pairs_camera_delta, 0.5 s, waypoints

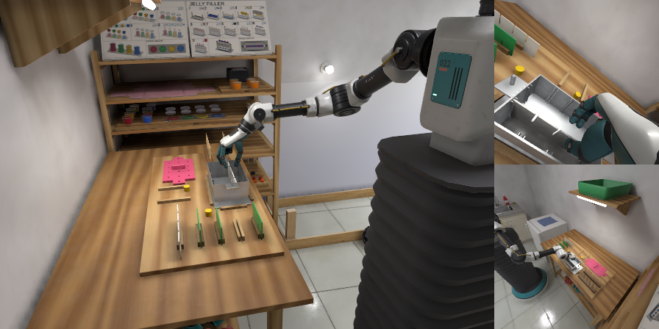R -64 -3 1317, -3 93 36, -97 5 -22, 24, tips 15 26 124, 24 65 126, 7 66 125, -10 42 60, -21 39 55. Base. Camera 630, -2 -92 -39

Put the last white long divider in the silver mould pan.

position x=-30 y=+10 z=-72 rotation rx=+0.2 ry=+0.0 rz=+0.1 grip=+1 thumb thumb_x=-1 thumb_y=+1 thumb_z=+0 index index_x=+0 index_y=+1 index_z=+0 middle middle_x=+0 middle_y=+1 middle_z=+0 ring ring_x=+0 ring_y=-2 ring_z=+6 little little_x=+1 little_y=+0 little_z=+4 | base forward=+0 left=+1 turn_left=+0.0
